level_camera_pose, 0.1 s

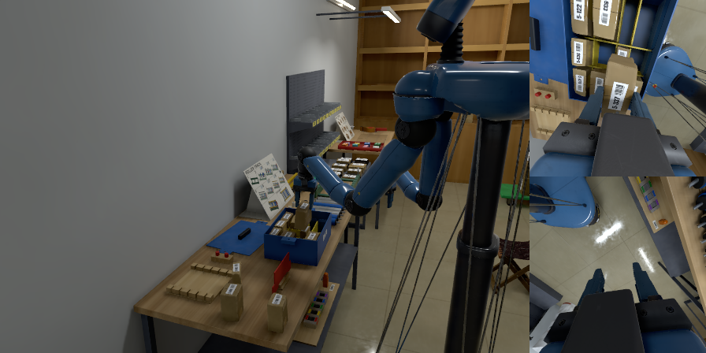R 566 706 1782, 0 100 1, -70 -1 71, 53. L 156 621 1570, -4 100 6, 94 6 -34, 50. Base. Camera 1700, -1 30 95, 100 2 0
R642677696500600501430499571053 L539655642496600506594506466050 B500500500

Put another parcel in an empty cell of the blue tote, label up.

L547655654500600501594500466047
